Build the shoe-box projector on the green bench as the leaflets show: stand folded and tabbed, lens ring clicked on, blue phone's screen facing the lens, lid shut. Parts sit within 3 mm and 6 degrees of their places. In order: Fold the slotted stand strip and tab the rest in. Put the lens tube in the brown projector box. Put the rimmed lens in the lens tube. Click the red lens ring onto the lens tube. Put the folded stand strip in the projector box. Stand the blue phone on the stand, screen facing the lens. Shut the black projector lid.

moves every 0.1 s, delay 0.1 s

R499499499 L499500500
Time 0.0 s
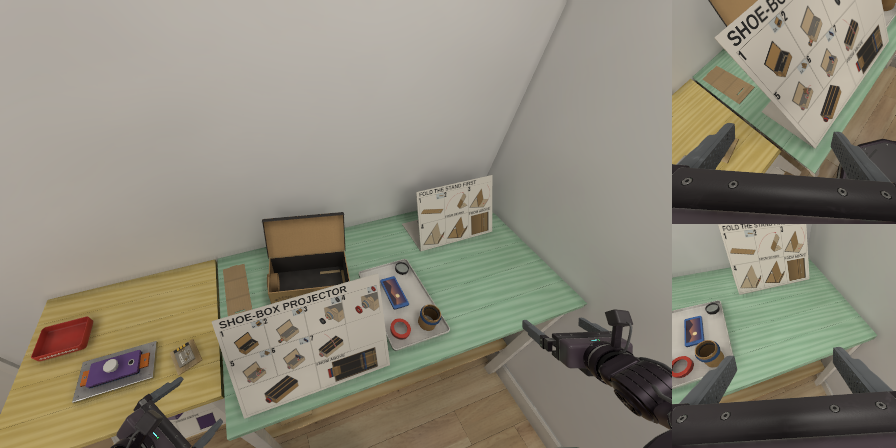C546 R620655319508562578599489499110e585604195 L426670284527567569577527443110e453613180 E492546

L495497505501504504500
L488493513503510512500
L481489521505517518500
L476486526507521523500
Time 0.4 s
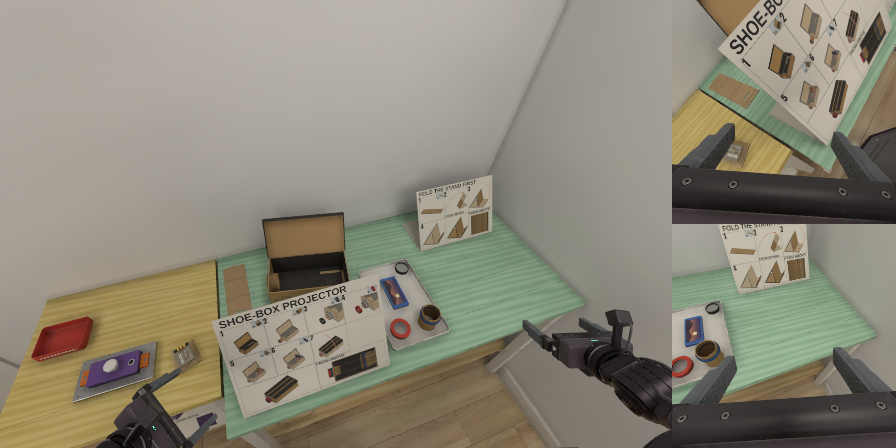C546 R620655319508562578599489499110e585604195 L423668288526569568566538436110e450614181 E492546

L474485527507523525500
L475486526507524525500
L477487525507524525500
L480488523507523525500
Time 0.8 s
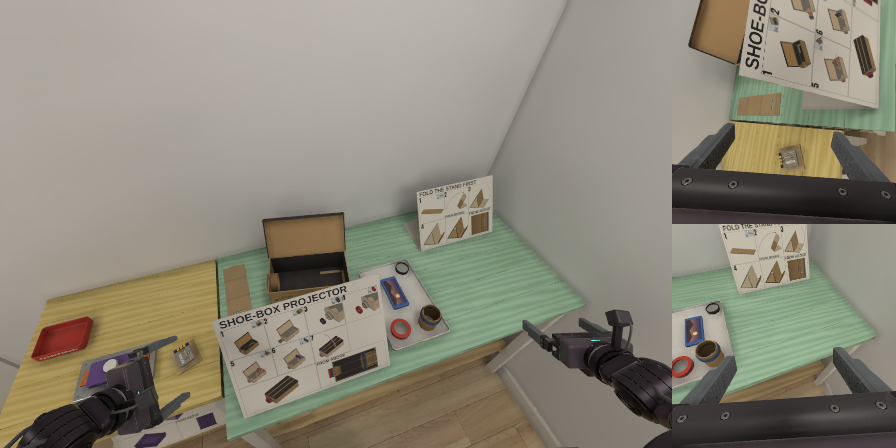C546 R620655318508562578599489499110e585604195 L412662300524571566521563425110e432618187 E492546

L483488522507523524500
L485490521507524524500
L487491519507524524500
L489492517507524524500
